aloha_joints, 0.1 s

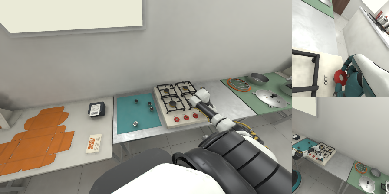R joints -9 52 79 24 -98 128, 228 -652 82, 0 0 -100, -70 -72 0, 21, tips 16 22 107, 17 71 107, 6 45 62, -10 43 56, -22 42 51. Torso joints 460. Base. Head -26 49. Camera 60 -41 760, 59 -28 -75, -44 -90 0
[-0.149, 0.904, 1.386, 0.417, -1.704, 2.228, 0.22, 0.016, 0.022, 0.107, 0.017, 0.071, 0.107, 0.006, 0.045, 0.062, -0.010, 0.043, 0.056, -0.022, 0.042, 0.051, 0.460, 0.000, 0.000, 0.000, -0.451, 0.851]

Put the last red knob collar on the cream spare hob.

[-0.158, 0.901, 1.386, 0.412, -1.682, 2.242, 0.06, 0.016, 0.030, 0.105, 0.018, 0.063, 0.105, 0.006, 0.044, 0.063, -0.010, 0.044, 0.056, -0.021, 0.042, 0.051, 0.460, 0.000, 0.000, 0.000, -0.450, 0.851]
